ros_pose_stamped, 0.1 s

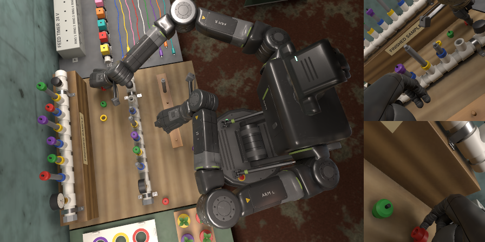R 712 -297 19, 4 -23 -97, 98 -20 8, 10, tips 16 30 124, 16 65 125, 6 45 63, -10 43 56, -22 41 51. L 455 -60 112, 1 0 -100, -100 0 -1, 40, tips 15 -19 124, 24 -74 125, 6 -75 126, -10 -40 66, -21 -39 59. Base. Camera 464 193 991, -6 -27 -96, -98 19 0
right_pose: {position: {x: 0.7119, y: -0.2966, z: 0.0186}, orientation: {x: 0.771, y: 0.625, z: -0.060, w: 0.103}}
right_gripper: {position: 0.0102}
right_thumb: {thumb_x: 0.0157, thumb_y: 0.0296, thumb_z: 0.1241}
right_index: {index_x: 0.0159, index_y: 0.0650, index_z: 0.1251}
right_middle: {middle_x: 0.0064, middle_y: 0.0446, middle_z: 0.0631}
right_ring: {ring_x: -0.0099, ring_y: 0.0426, ring_z: 0.0559}
right_little: {little_x: -0.0220, little_y: 0.0414, little_z: 0.0514}
left_pose: {position: {x: 0.4554, y: -0.0595, z: 0.1119}, orientation: {x: -0.708, y: 0.706, z: -0.001, w: 0.002}}
left_gripper: {position: 0.0401}
left_thumb: {thumb_x: 0.0150, thumb_y: -0.0193, thumb_z: 0.1243}
left_index: {index_x: 0.0239, index_y: -0.0743, index_z: 0.1253}
left_middle: {middle_x: 0.0062, middle_y: -0.0745, middle_z: 0.1256}
left_ring: {ring_x: -0.0098, ring_y: -0.0399, ring_z: 0.0662}
left_little: {little_x: -0.0209, little_y: -0.0394, little_z: 0.0593}
base: {forward: 0.0000, left: 0.0000, turn_left: 0.000}

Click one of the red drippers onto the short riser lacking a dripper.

right_pose: {position: {x: 0.7121, y: -0.2963, z: 0.0180}, orientation: {x: 0.771, y: 0.626, z: -0.061, w: 0.102}}
right_gripper: {position: 0.0000}
right_thumb: {thumb_x: 0.0157, thumb_y: 0.0301, thumb_z: 0.1241}
right_index: {index_x: 0.0159, index_y: 0.0645, index_z: 0.1251}
right_middle: {middle_x: 0.0064, middle_y: 0.0447, middle_z: 0.0630}
right_ring: {ring_x: -0.0100, ring_y: 0.0421, ring_z: 0.0562}
right_little: {little_x: -0.0216, little_y: 0.0414, little_z: 0.0514}
left_pose: {position: {x: 0.4556, y: -0.0596, z: 0.1117}, orientation: {x: -0.708, y: 0.706, z: -0.001, w: 0.002}}
left_gripper: {position: 0.0403}
left_thumb: {thumb_x: 0.0150, thumb_y: -0.0192, thumb_z: 0.1248}
left_index: {index_x: 0.0238, index_y: -0.0747, index_z: 0.1253}
left_middle: {middle_x: 0.0062, middle_y: -0.0746, middle_z: 0.1256}
left_ring: {ring_x: -0.0098, ring_y: -0.0400, ring_z: 0.0666}
left_little: {little_x: -0.0207, little_y: -0.0394, little_z: 0.0593}
base: {forward: 0.0002, left: -0.0001, turn_left: 0.000}
